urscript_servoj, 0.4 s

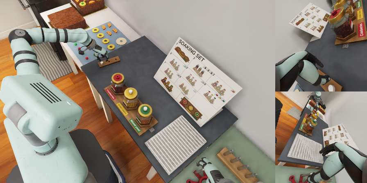R joints 83 109 -69 106 155 -74 -27, 442 -370 1053, 0 0 -100, 51 86 0, 67, tips 13 0 104, 20 79 106, 6 79 106. L joints 72 105 -82 98 144 -44 -36, 474 450 922, 0 -1 -100, -80 60 0, 16, tips 13 -19 104, 13 -60 105, 6 -36 62. Torso joints 207. Base. Camera 189 -282 1745, 33 42 -84, 81 -59 2
servoj([1.4526, 1.8957, -1.2012, 1.8458, 2.6998, -1.2869, -0.4741]) # right
rq_move(44) # right
set_thumb([0.013, 0.000, 0.104]) # right
set_index([0.020, 0.079, 0.106]) # right
set_middle([0.006, 0.079, 0.106]) # right
servoj([1.2489, 1.8334, -1.4266, 1.7137, 2.5207, -0.7709, -0.6306]) # left
rq_move(203) # left
set_thumb([0.013, -0.019, 0.104]) # left
set_index([0.013, -0.060, 0.105]) # left
set_middle([0.006, -0.036, 0.062]) # left
set_torso([0.207])
set_base([0.000, 0.000, 0.0000])

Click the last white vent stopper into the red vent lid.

set_middle([0.006, 0.080, 0.105]) # right
servoj([1.1948, 1.7863, -1.4741, 1.5673, 2.6820, -0.7768, -0.8575]) # left
set_thumb([0.013, -0.020, 0.104]) # left
set_index([0.013, -0.059, 0.105]) # left
set_middle([0.006, -0.037, 0.062]) # left
